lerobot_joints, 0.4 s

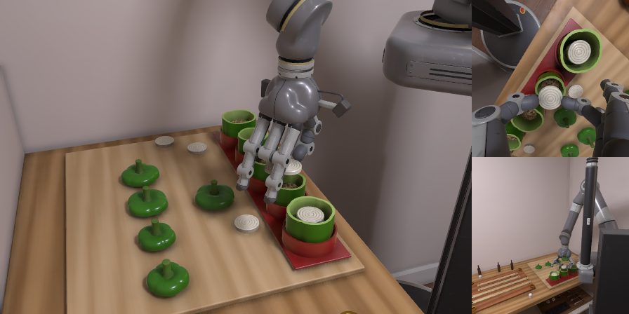R joints -33 30 21 135 -37 21 1, 284 298 119, 0 2 -100, 26 97 2, 37, tips 0 -31 158, 30 101 174, 0 29 160, -30 100 174. Torso joints 912. Base. Camera 62 1021 569, 36 -79 -50, -91 -41 -1
{"j1.pos": -33.4, "j2.pos": 29.8, "j3.pos": 20.6, "j4.pos": 135.1, "j5.pos": -36.9, "j6.pos": 21.2, "j7.pos": 1.3, "grip.pos": 24, "thumb_x.pos": 0.0, "thumb_y.pos": -31.4, "thumb_z.pos": 157.7, "index_x.pos": 30.3, "index_y.pos": 100.5, "index_z.pos": 173.9, "middle_x.pos": 0.0, "middle_y.pos": 28.8, "middle_z.pos": 160.3, "ring_x.pos": -30.3, "ring_y.pos": 100.2, "ring_z.pos": 173.6, "t1.pos": 912.1, "forward.pos": 0.0, "left.pos": 0.0, "turn_left.pos": 0.0}

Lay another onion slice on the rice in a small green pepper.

{"j1.pos": -37.0, "j2.pos": 33.0, "j3.pos": 16.7, "j4.pos": 134.7, "j5.pos": -38.5, "j6.pos": 17.5, "j7.pos": 4.9, "grip.pos": 14, "thumb_x.pos": 0.0, "thumb_y.pos": -28.4, "thumb_z.pos": 156.6, "index_x.pos": 30.3, "index_y.pos": 100.6, "index_z.pos": 173.6, "middle_x.pos": 0.0, "middle_y.pos": 23.9, "middle_z.pos": 158.6, "ring_x.pos": -30.3, "ring_y.pos": 99.8, "ring_z.pos": 173.7, "t1.pos": 912.2, "forward.pos": 0.3, "left.pos": 0.0, "turn_left.pos": 0.0}
